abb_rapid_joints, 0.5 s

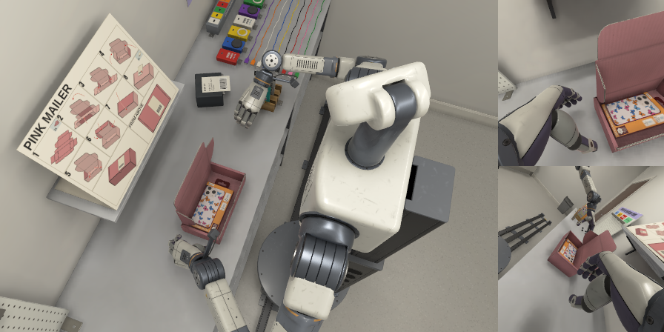R joints -11 49 0 105 98 -70 -89, 390 -281 938, 21 25 -95, 2 97 26, 43, tips 15 17 125, 21 74 125, 4 74 125, -12 74 122, -27 76 109. L joints -2 54 -38 118 20 -39 67, 416 189 887, 1 -44 -90, -100 -5 1, 87, tips 15 4 124, 21 -98 125, 4 -98 125, -13 -98 121, -28 -98 106. Torso joints 841. Base. Camera 164 412 2122, 13 -40 -91, -94 -33 1
T_ROB_R: MoveAbsJ [-11.3,48.7,0.0,105.5,98.0,-70.1,-89.4], vmax, fine, tool0;
T_ROB_R: g_MoveTo 42.7;
T_ROB_R: Set_thumb [15.1,16.5,124.8];
T_ROB_R: Set_index [20.8,74.4,125.4];
T_ROB_R: Set_middle [4.4,74.1,125.4];
T_ROB_R: Set_ring [-12.5,74.4,121.8];
T_ROB_R: Set_little [-27.3,75.9,109.2];
T_ROB_L: MoveAbsJ [-1.7,54.0,-37.6,117.7,20.4,-38.9,67.3], vmax, fine, tool0;
T_ROB_L: g_MoveTo 87.2;
T_ROB_L: Set_thumb [15.0,4.3,124.0];
T_ROB_L: Set_index [21.1,-98.0,125.4];
T_ROB_L: Set_middle [4.0,-97.8,125.1];
T_ROB_L: Set_ring [-12.7,-98.2,121.4];
T_ROB_L: Set_little [-27.6,-98.3,105.5];
Set_torso [841.4];
Set_base [0.0,0.0,0.0];

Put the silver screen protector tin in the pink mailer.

T_ROB_R: MoveAbsJ [-13.7,54.6,8.5,97.1,105.1,-77.6,-98.1], vmax, fine, tool0;
T_ROB_R: g_MoveTo 24.9;
T_ROB_R: Set_thumb [15.2,27.3,124.3];
T_ROB_R: Set_index [20.8,66.8,125.4];
T_ROB_R: Set_middle [4.4,66.7,125.4];
T_ROB_R: Set_ring [-12.5,67.4,121.8];
T_ROB_R: Set_little [-27.3,68.9,109.2];
T_ROB_L: MoveAbsJ [-1.6,54.0,-37.6,117.7,20.4,-38.9,67.3], vmax, fine, tool0;
T_ROB_L: g_MoveTo 86.8;
T_ROB_L: Set_index [21.1,-98.0,125.5];
T_ROB_L: Set_middle [4.1,-98.0,125.0];
T_ROB_L: Set_ring [-12.6,-98.4,121.4];
T_ROB_L: Set_little [-27.6,-98.5,105.6];
